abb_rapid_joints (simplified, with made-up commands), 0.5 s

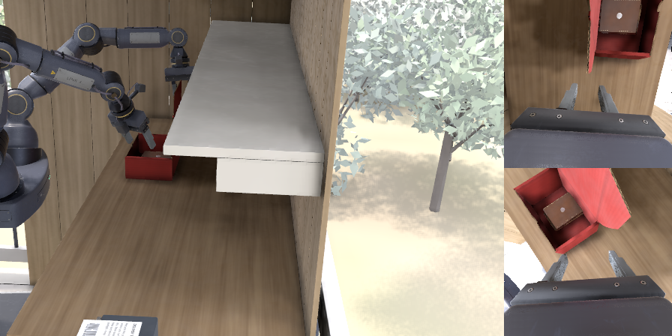R joints -2 15 10 105 -6 40 -41, 489 -120 157, 34 37 -87, 78 -62 4, 79. L joints 11 45 21 45 -21 87 -96, 627 252 176, 9 -25 -96, -98 13 -12, 40. Torso joints 466. Base. Camera 572 -1973 836, 13 92 -38, 99 -12 5
T_ROB_R: MoveAbsJ [-1.8,15.2,9.9,104.8,-5.7,40.5,-41.2], v10, fine, tool0;
T_ROB_R: g_MoveTo 79.0;
T_ROB_L: MoveAbsJ [11.0,45.4,21.4,44.9,-20.6,87.1,-95.6], v10, fine, tool0;
T_ROB_L: g_MoveTo 39.6;
Set_torso [466.2];
Set_base [0.0,0.0,0.0];

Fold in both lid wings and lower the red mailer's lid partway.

T_ROB_R: MoveAbsJ [10.2,31.2,17.6,76.9,1.3,61.9,-81.8], v300, fine, tool0;
T_ROB_R: g_MoveTo 69.0;
T_ROB_L: MoveAbsJ [11.1,45.2,21.4,45.1,-20.6,87.0,-95.5], v10, fine, tool0;
Set_base [-0.1,0.0,0.0];
